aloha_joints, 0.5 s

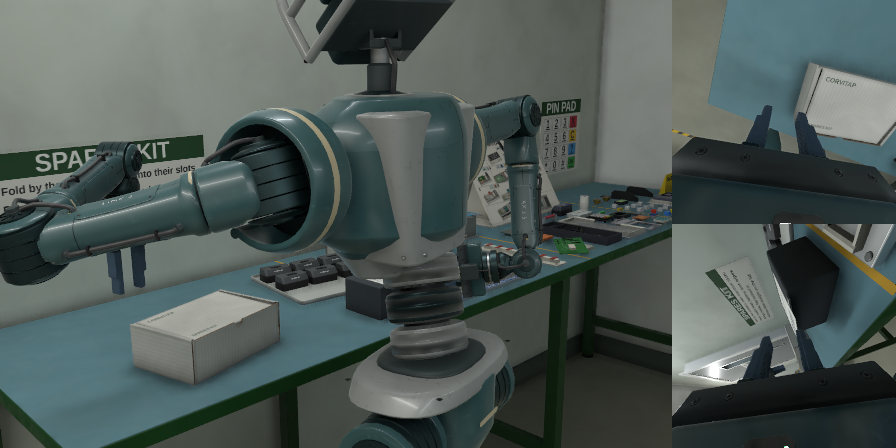R joints 25 99 -126 111 -116 -86 -100, 167 -413 900, 92 36 -15, -18 4 -98, 34. L joints 72 39 -69 108 80 -103 65, 435 150 986, 0 0 -100, 0 -100 0, 34. Torso joints 425. Base. Camera -517 907 1346, 56 -80 -22, -82 -57 -2
[1.262, 0.676, -1.204, 1.878, 1.389, -1.797, 1.133, 0.31, 0.431, 1.723, -2.197, 1.929, -2.021, -1.495, -1.750, 0.31, 0.425, 0.000, 0.000, 0.000]

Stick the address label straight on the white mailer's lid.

[1.262, 0.676, -1.204, 1.878, 1.389, -1.797, 1.133, 0.31, 0.416, 1.634, -2.195, 1.825, -2.115, -1.490, -1.718, 0.31, 0.424, 0.000, 0.000, 0.000]
